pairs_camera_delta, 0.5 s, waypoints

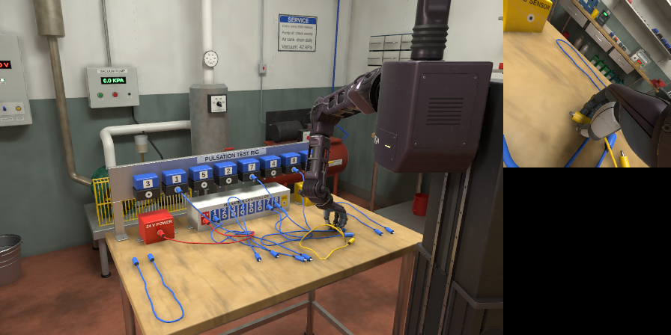R 296 211 1327, 6 94 33, 86 -22 46, 13, tips 13 25 104, 18 51 105, 4 51 105, -11 53 102, -23 53 92. Base. Camera 1414, 0 -96 -28

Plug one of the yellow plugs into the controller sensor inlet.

position x=+0 y=+0 z=+0 grip=-13 thumb thumb_x=+1 thumb_y=+14 thumb_z=-4 index index_x=-1 index_y=-8 index_z=-2 middle middle_x=+0 middle_y=-4 middle_z=-1 ring ring_x=+0 ring_y=-10 ring_z=+0 little little_x=+0 little_y=-8 little_z=+0 | base forward=+0 left=+0 turn_left=+0.0
